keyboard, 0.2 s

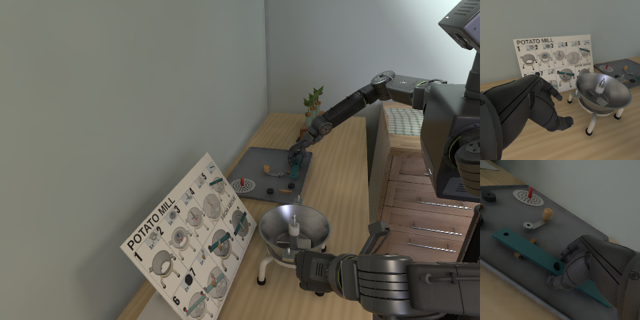R 204 661 1163, -8 97 -24, -96 -1 27, 20, tips 13 17 104, 13 62 105, 5 36 62, -9 34 55, -18 33 50. L 117 462 414, 22 77 60, 94 0 -34, 23, tips 13 -14 104, 13 -64 105, 5 -36 62, -8 -34 56, -17 -33 50. Base. Camera 1498, -3 47 88, 100 7 0

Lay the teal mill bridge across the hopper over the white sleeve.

R> x6 thumb 0 1 0 index 0 -3 0
